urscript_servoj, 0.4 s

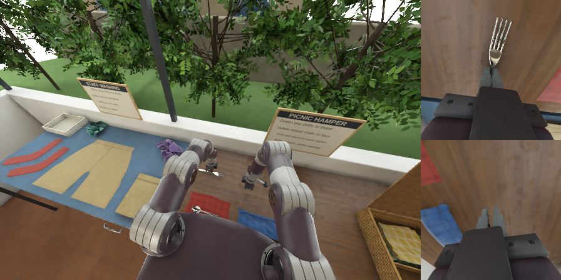R joints -11 73 7 90 0 10 -77, 452 -111 64, 1 0 -100, 100 -3 1, 13. L joints -5 77 24 51 0 27 -86, 522 152 29, 0 0 -100, -100 1 0, 6. Torso joints 884. Base. Head 15 48. Camera 21 21 959, 64 17 -75, 26 -97 0
servoj([-0.1965, 1.2659, 0.1290, 1.5696, -0.0075, 0.1684, -1.3400]) # right
rq_move(220) # right
servoj([-0.0809, 1.3507, 0.4182, 0.8906, -0.0046, 0.4755, -1.4976]) # left
rq_move(237) # left
set_torso([0.884])
set_base([0.000, 0.000, 0.0000])
set_head([0.2618, 0.8389])

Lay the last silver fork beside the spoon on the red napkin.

servoj([-0.1965, 1.2651, 0.1295, 1.5708, -0.0074, 0.1671, -1.3401]) # right
servoj([-0.0946, 1.1727, 0.5230, 1.0620, -0.0054, 0.3795, -1.4832]) # left
rq_move(244) # left
set_base([0.000, 0.000, 0.0002])
